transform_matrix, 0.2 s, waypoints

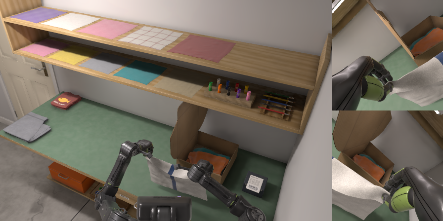R 545 91 268, 25 0 -97, 96 14 25, 2, tips 16 42 122, 21 59 125, 4 59 125, -13 54 122, -28 57 109. L 519 401 272, 26 0 -97, -96 -7 -26, 0, tips 16 -44 122, 21 -60 125, 4 -58 125, -13 -54 122, -28 -56 109. Base. Camera -406 -270 1384, 70 42 -58, 52 -85 0
right matrix: -0.136 0.959 0.250 0.545 0.990 0.140 0.004 0.091 -0.031 0.248 -0.968 0.268; gripper: 0.002; thumb: 0.016 0.042 0.122; index: 0.021 0.059 0.125; middle: 0.004 0.059 0.125; ring: -0.013 0.054 0.122; little: -0.028 0.057 0.109
left matrix: 0.065 -0.964 0.256 0.519 -0.998 -0.066 0.004 0.401 0.013 -0.256 -0.967 0.272; gripper: 0.000; thumb: 0.016 -0.044 0.122; index: 0.021 -0.060 0.125; middle: 0.004 -0.058 0.125; ring: -0.013 -0.054 0.122; little: -0.028 -0.056 0.109
base: 0.000 0.000 0.000

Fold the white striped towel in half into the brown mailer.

right matrix: -0.136 0.960 0.245 0.544 0.990 0.139 0.004 0.095 -0.030 0.243 -0.969 0.268; gripper: 0.000; thumb: 0.017 0.054 0.117; index: 0.020 0.050 0.122; middle: 0.004 0.056 0.123; ring: -0.013 0.055 0.122
left matrix: 0.072 -0.966 0.249 0.518 -0.997 -0.075 0.001 0.405 0.018 -0.249 -0.968 0.270; thumb: 0.017 -0.055 0.117; index: 0.020 -0.049 0.121; middle: 0.004 -0.055 0.123; ring: -0.013 -0.055 0.122
base: -0.003 0.057 0.005
